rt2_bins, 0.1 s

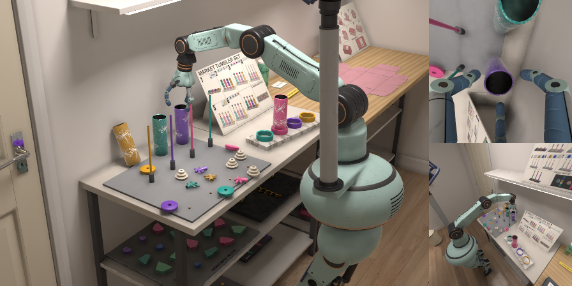R 705 -45 183, 13 3 -99, 94 -32 11, 80, tips 0 -48 147, 41 24 147, -42 24 146. Base. Camera -680 1596 1057, 53 -72 -44, -80 -59 0

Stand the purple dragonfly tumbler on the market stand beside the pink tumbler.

0 127 128 122 128 128 128 110 128 128 128 128 128 128 128 128 128 128 128 128
